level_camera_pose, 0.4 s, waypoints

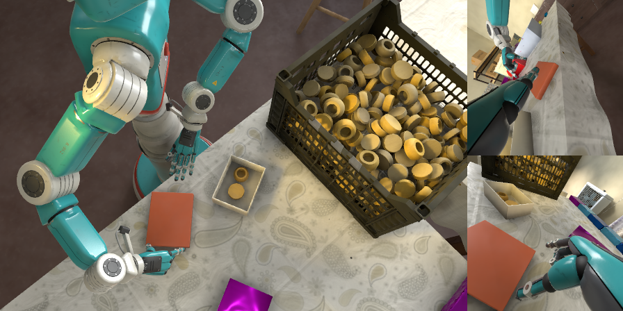R -148 867 91, 6 91 42, 99 -1 -12, 46, tips 10 -7 81, 10 69 82, 4 29 49, -7 26 44, -14 26 39. L -119 892 316, -5 99 -16, 31 17 93, 20, tips 36 -68 49, 18 -95 64, 2 -101 67, -12 -96 64, -27 -82 55. Camera 929, 0 94 34, 100 0 0
R463717273506591542599499488046t500500500i500500500m500500500r500500500l500500500 L470723329495599484531517593020t500500500i500500500m500500500r500500500l500500500

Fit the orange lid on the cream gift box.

R463717272506591542600498491046r500500499 L470723329494598484534517592020l501501500
